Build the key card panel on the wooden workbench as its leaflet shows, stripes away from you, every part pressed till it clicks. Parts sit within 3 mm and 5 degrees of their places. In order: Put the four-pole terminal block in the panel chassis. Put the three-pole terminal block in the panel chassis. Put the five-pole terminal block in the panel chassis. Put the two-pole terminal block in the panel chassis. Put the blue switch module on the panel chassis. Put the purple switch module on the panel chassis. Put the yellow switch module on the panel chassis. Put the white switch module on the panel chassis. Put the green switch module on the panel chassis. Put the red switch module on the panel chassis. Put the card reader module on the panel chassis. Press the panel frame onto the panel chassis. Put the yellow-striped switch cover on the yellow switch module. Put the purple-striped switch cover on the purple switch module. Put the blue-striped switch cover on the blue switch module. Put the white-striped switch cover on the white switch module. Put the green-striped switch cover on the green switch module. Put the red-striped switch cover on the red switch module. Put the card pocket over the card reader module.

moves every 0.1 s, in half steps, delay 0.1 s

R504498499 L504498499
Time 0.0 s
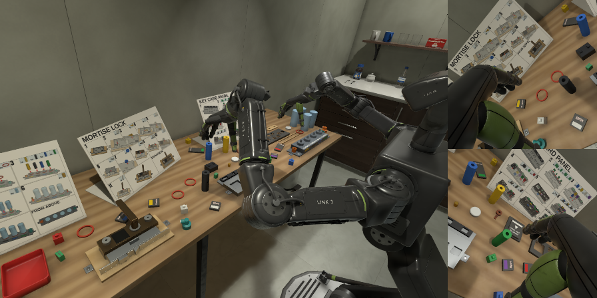C531 R584607506499600500429500570096t515488623i521606624m504606625r487607622l472604602e665592520 L505599425500600500572500430096t515512623i521394624m504394625r487393622l472396602e532595348

hold
R501500496498500502500
R500502490493500504500e504500501
R499504484489498504500e509496502
R498506478483498506500e506494501 L502496502
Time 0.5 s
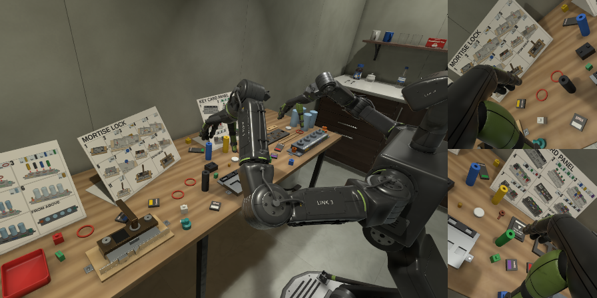C531 R583608504497600495428502570096t515488623i521606624m504606625r487607622l472604602e666591521 L505599425500600500572500430096t515512623i521394624m504394625r487393622l472396602e532595348

R498508470477500507500e509500502
R499508464473502506500e509500502
R499508455467502507500e515494503
R499506447461502508500e519494504
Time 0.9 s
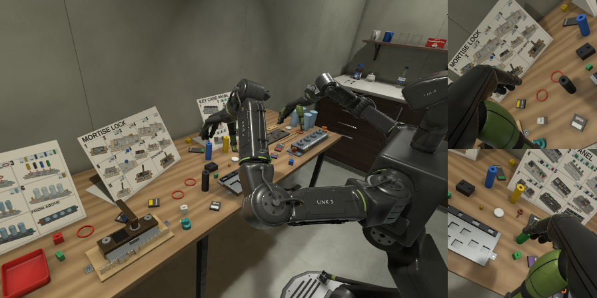C531 R582610495493596475428513568096t515488623i521606624m504606625r487607622l472604602e668591521 L505599425500600500572500430096t515512623i521394624m504394625r487393622l472396602e532595348

R501502443455506507500e519494504
R502498438448510506500e521494504
R505492434440512506500e527494505
R507484433433516503500e527498505
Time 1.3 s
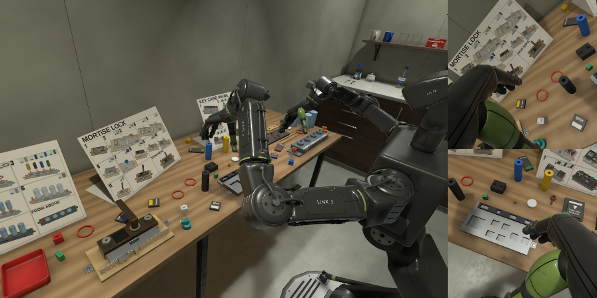C531 R581609480485579440431535563096t515488623i521606624m504606625r487607622l472604602e673589522 L505599425500600500572500430096t515512623i521394624m504394625r487393622l472396602e532595348

R507472435428520498500e525494503
R506462440424524495500e527492503 L504498499
R504452448419530492500e529494502
R502444459412534487500e531496502
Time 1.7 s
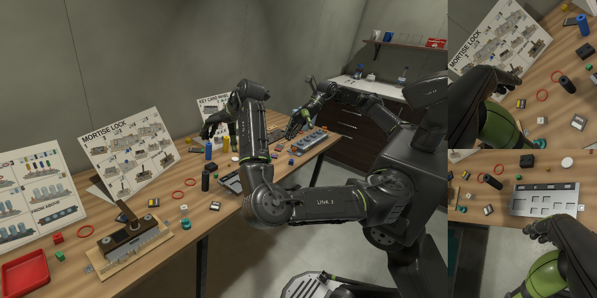C531 R581600465473535410443569544096t515488623i521606624m504606625r487607622l472604602e679587523 L505599425500600500572500430096t515512623i521394624m504394625r487393622l472396602e532595348

R497434476407538482500e533496501
R493430495404540479500e535494501
R489430515399544476500e533496500
R483432538394546472500e539498500
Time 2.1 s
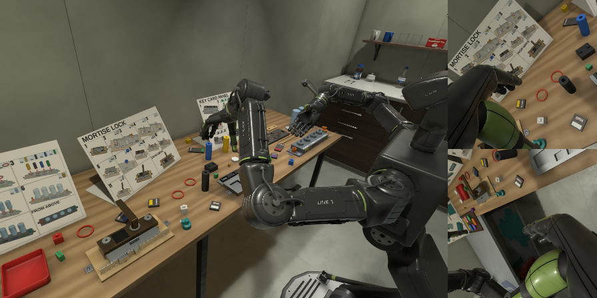C531 R578583464445475420463593496096t515488623i521606624m504606625r487607622l472604602e687586523 L505599425500600500572500430096t515512623i521394624m504394625r487393622l472396602e532595348

R481432559390548471500e536498499
R483428577386550472500e532498498
R489434588384550472500e534496497
R497450598383548475500e532496496
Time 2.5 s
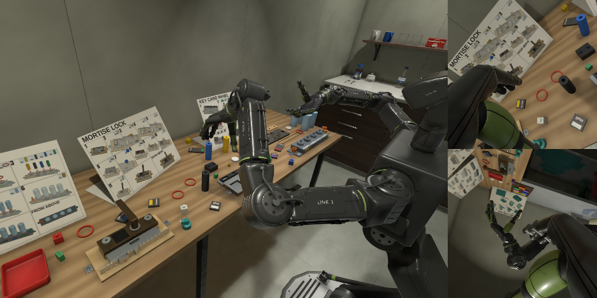C531 R573567482417446486468567434096t515488623i521606624m504606625r487607622l472604602e695585522 L505599425500600500572500430096t515512623i521394624m504394625r487393622l472396602e532595348

R505472607381548477500
R514496611381548477500
R525520603383546479500
R536540595386546482500
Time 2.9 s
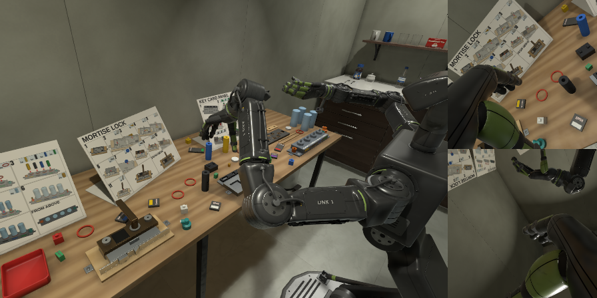C531 R576567509418481554445501416096t515488623i521606624m504606625r487607622l472604602e702584521 L505599425500600500572500430096t515512623i521394624m504394625r487393622l472396602e532595348

R543556583391546483500e527504494
R550568567397546484500e525498493
R559574551401548485500e527498492
R564578536407548484500e525498493
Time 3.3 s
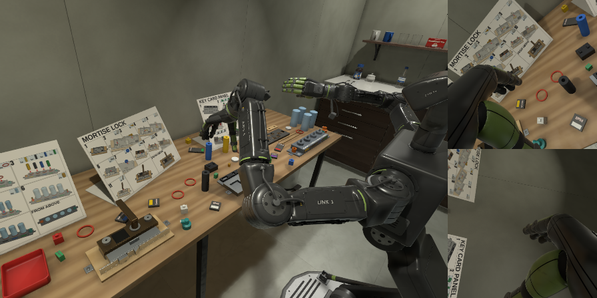C531 R587584525442543569419456461096t515488623i521606624m504606625r487607622l472604602e708584519 L506599425500600500572500430096t515512623i521394624m504394625r487393622l472396602e532595348

R568578523415548485500e523500493
R569574510423548485500e521500494
R569568498432546485500e519500494
R567562490440542484500e517500494
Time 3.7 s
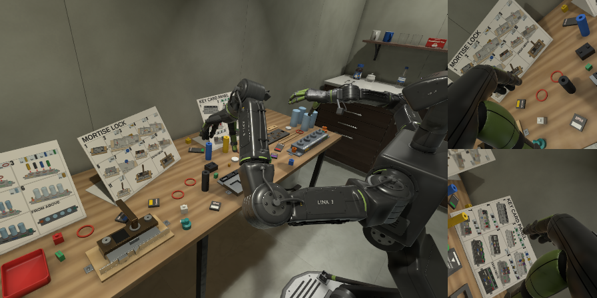C531 R603603527471584546411458520096t515488623i521606624m504606625r487607622l472604602e714585517 L506599425500600500572500430096t515512623i521394624m504394625r487393622l472396602e532595348

R564554485446540484500e515500495
R562546481454538485500
R555538479462532485500
R549530480469528486500
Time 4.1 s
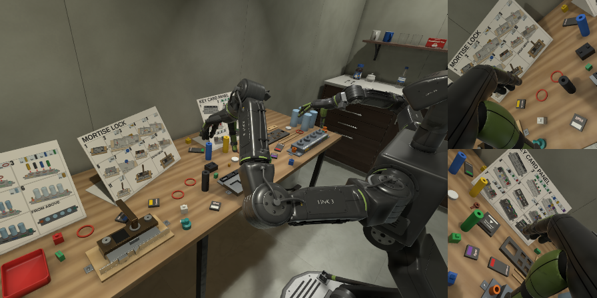C531 R617615523490598517419482556096t515488623i521606624m504606625r487607622l472604602e717585516 L506599425500600500572500430096t515512623i521394624m504394625r487393622l472396602e532595348

R541524481475524487500
R533518483479518488500
R526512487486512491500
R517506493491508496500
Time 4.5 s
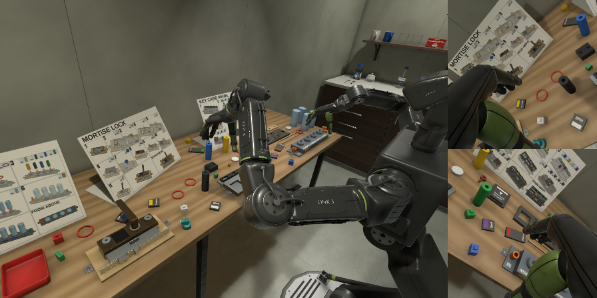C531 R625620519499600502427498569096t515488623i521606624m504606625r487607622l472604602e719586516 L506599425500600500572500430096t515512623i521394624m504394625r487393622l472396602e532595348

R509502496496504499500
hold
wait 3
R502496498
hold
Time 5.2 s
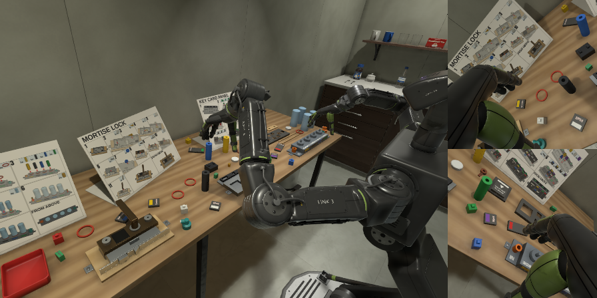C531 R626620518500600500429500570096t515488623i521606624m504606625r487607622l472604602e719586516 L506599425500600500572500430096t515512623i521394624m504394625r487393622l472396602e532595348

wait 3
Li501500500r500507501l500501500
Li502500500m501500500r500533498l502518507
Lm502500500r502561474l505549500
Li502500500r502554453l507562474
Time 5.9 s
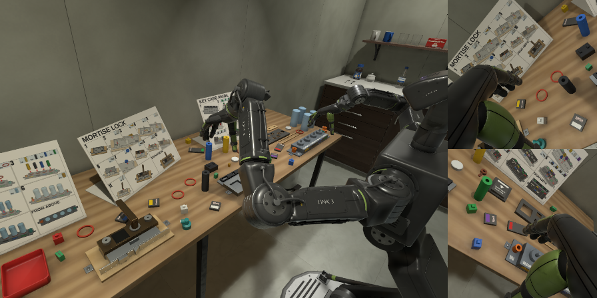C531 R626620518500600500429500570096t515488623i521606624m504606625r487607622l472604602e719586516 L506599425500600500572500430096t515512623i522395624m505394625r487417622l473407607e532595348

Lr504529453l505542454
hold
Ll501500481
Lr500500495l501499493
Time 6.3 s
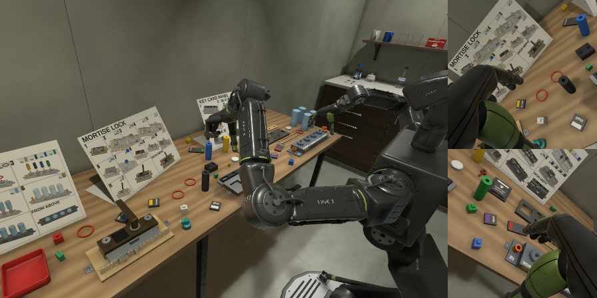C531 R626620518500600500429500570096t515488623i521606624m504606625r487607622l472604602e719586516 L506599425500600500572500430096t515512623i524395624m506394625r490460571l478461564e532595348

Rm500499500 Lr500499496
Ri498500500m500488501r500493501l500499501
Ri496500500m500457488r500467498l502482507
Ri495500500m501442464r502439474l505451500
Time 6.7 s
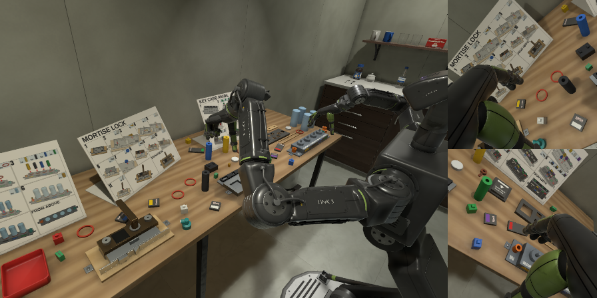C531 R626620518500600500429500570096t515488623i520606624m504598626r487602622l472603603e719586516 L506599425500600500572500430096t515512623i524395624m506394625r490460567l479460560e532595348

Rm502457455r502446453l507438474
Ri498500500m502481466r504471453l505458454
Rm501496486r502494473l503485462
Rm500498493r500499491l500501482
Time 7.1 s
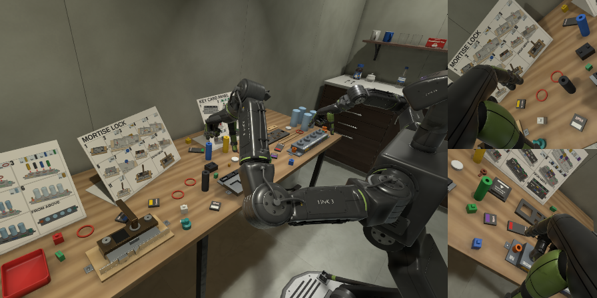C531 R626620518500600500429500570071t515488623i516605624m506544580r490540574l478538571e719586516 L506599425500600500572500430096t515512623i524395624m506394625r490460567l479460560e532595348

Rm500500496r500500495l501501493
R498504498500498500500t500510501i500490501m500500497
R487514498500494500500t500512501i500489501
R477530498500490500500t500514501i500486501
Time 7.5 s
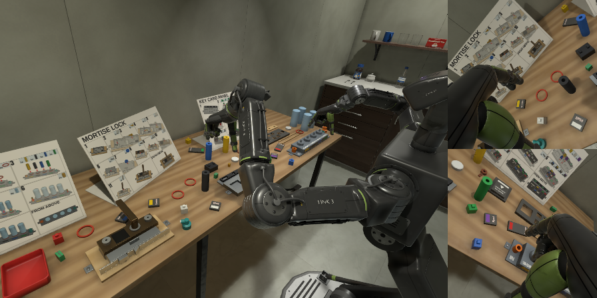C531 R626621518500600500428500569062t515494624i515599625m506543575r490540567l479539560e718586516 L506599425500600500572500430096t515512623i524395624m506394625r490460567l479460560e532595348

R465544499500484500500t500512500i500487500
R459552498500480500500t500513500i500487500e476504511
R460550496500480500500t500512500i500488500
R467540497500484502500t500512500i500488500
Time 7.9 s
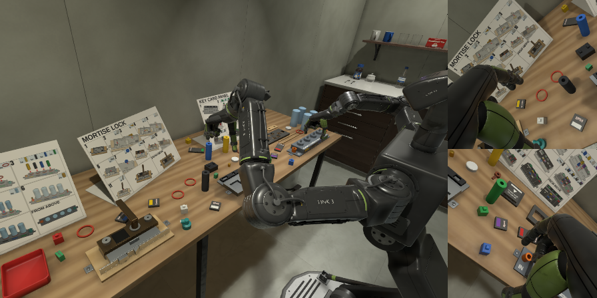C531 R617631518501600500420501560038t515510624i515582625m506543575r490540567l479539560e712587518 L505599425500600499572499430096t515512623i524395624m506394625r490460567l479460560e532595348

R477530498500488502500t500510500i500488500
R485518499500492500500t500509500i500493500
Rt500508500i500495500
R500500498t500501499i500496499r500501499
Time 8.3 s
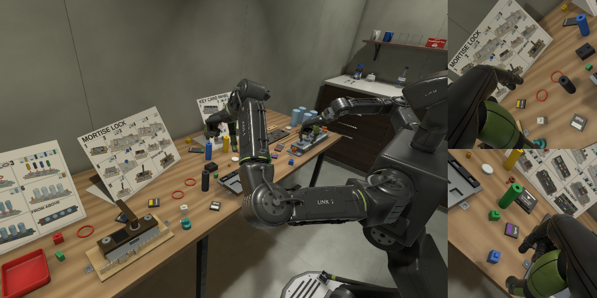C531 R612637518501600500415501553019t515522625i516570625m506543574r490540567l479539560e709589520 L506599425500600500572500430096t515512623i524395624m506394625r490460567l479460560e532595348

Rt501513497i502483496m500500498r500500498l500500498
Rt500504499i500496499m500500499r500500499l500500499
Rt501515497i501488497m500500498r500500498l500500498
Rt499496501i498508502m500500501r500500501l500500501
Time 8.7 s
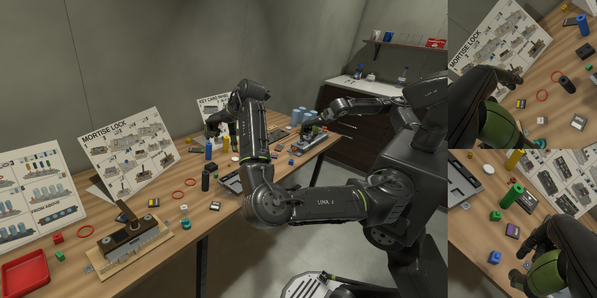C531 R612637518501600500415501553006t516531623i516560623m506543573r490540565l479539559e709589520 L506599425500600500572500430096t515512623i524395624m506394625r490460567l479460560e532595348

Rt499494502 L504496497
hold
hold
hold
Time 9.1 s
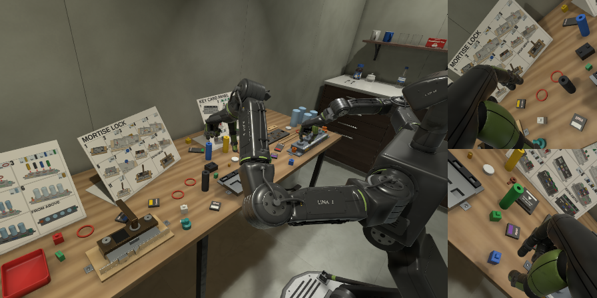C531 R612637518501600500415501553013t515527624i515566625m506543574r490540566l479539559e709589520 L506598425500600500572500430096t515512623i524395624m506394625r490460567l479460560e532595348

B501502500
B503507500
B506515500
B510524500
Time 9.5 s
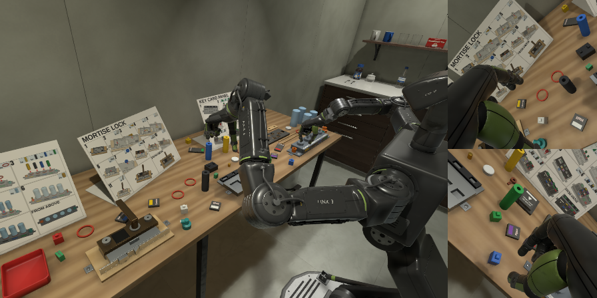C531 R611637517500600500415500553014t515526625i515566625m506543574r490540566l479539559e706589518 L505598424500600499572500430096t515512623i524395624m506394625r490460567l479460560e529595347

B514532500
L493502495 B517539500
B520545500
B522551501
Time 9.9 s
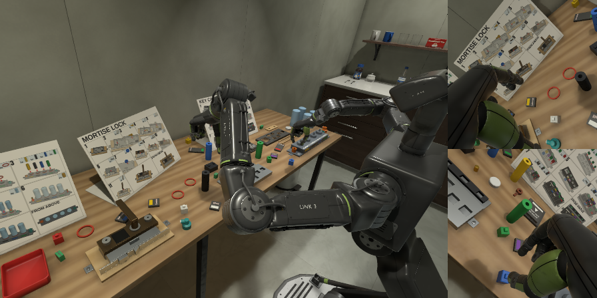C531 R595637511501600500415501553014t515526625i515566625m506543574r490540566l479539559e689589512 L489598418500600500572500430096t515512623i524395624m506394625r490460567l479460560e512595340

B524556501
B526559500
B527561500
R500498498 B527562500
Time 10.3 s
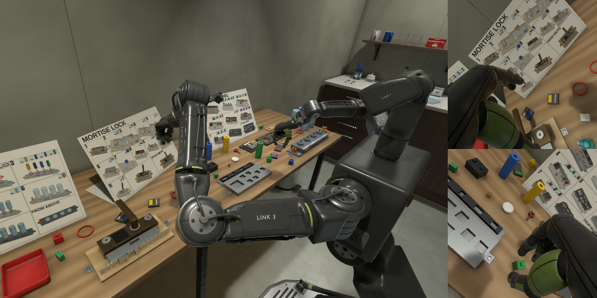C531 R570637501501600500415501553014t515526625i515566625m506543574r490540566l479539559e663589501 L463598408500600500572500430096t515512623i524395624m506394625r490460567l479460560e486595330

B527562500
B526561500
B525558501
B524555501
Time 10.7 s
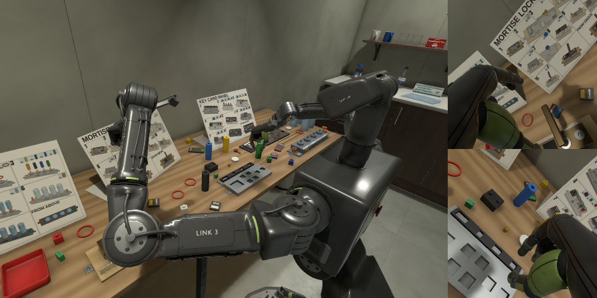C531 R542637489501600500415501553014t515526625i515566625m506543574r490540566l479539559e636589490 L435598396500600500572499430096t515512623i524395624m506394625r490460567l479460560e459595318

B522551500
B519546500
B517539500
B514531500
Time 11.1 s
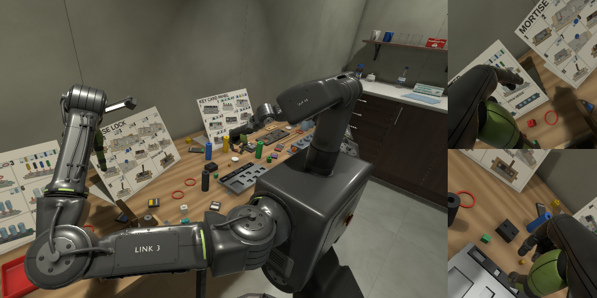C531 R519637480501600500415501553014t515526625i515566625m506543574r490540566l479539559e615589482 L413599387500600500572499430096t515512623i524395624m506394625r490460567l479460560e438595310

R507498503500500502500 B510523500
B506515500
hold
hold
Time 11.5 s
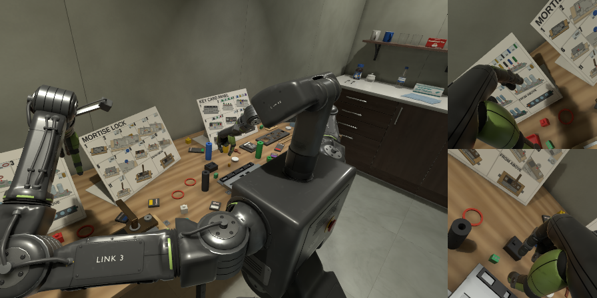C531 R510637477500600500415500553014t515526625i515566625m506543574r490540566l479539559e609589479 L404598384500600500572499430096t515512623i524395624m506394625r490460567l479460560e431595307

hold
hold
hold
R490514502497500495500 L492516491500512498500t500497501i500504501m500504500
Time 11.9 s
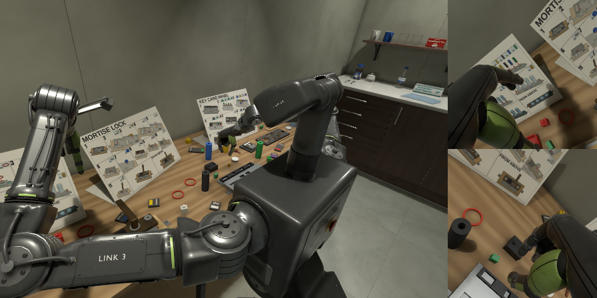C531 R511637477500600500415500553014t515526625i515566625m506543574r490540566l479539559e608589479 L405598384500600500572500430096t515512623i524395624m506394625r490460567l479460560e431595307

R482530510494500491500 L489532486498526498500t500488501i500515501m500512500
R471548516491500486500 L482550481495540497500m500512500
R465560519490500482500 L477564476493552495500t500488500i500511500m500512500
R467564519491500484500 L472572473493558495500t500489500i500511500m500512500
